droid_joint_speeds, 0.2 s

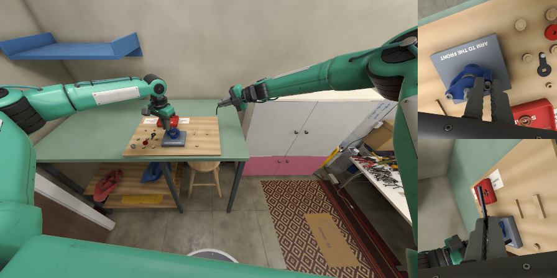R joints 117 11 -146 71 -141 -38 -15, 761 20 178, 21 84 -50, -11 -48 -87, 4. L joints 100 45 -103 91 97 -84 -157, 641 276 102, 0 0 -100, 37 93 0, 10. Torso joints 582. Camera 138 10 536, 71 8 -70, 11 -99 0

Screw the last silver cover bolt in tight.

[0.00, 0.01, 0.00, 0.01, 0.00, 0.01, -0.01, 1.00, 0.07, -0.01, -0.09, 0.01, 0.05, 0.06, 2.19, 0.79, 0.001]
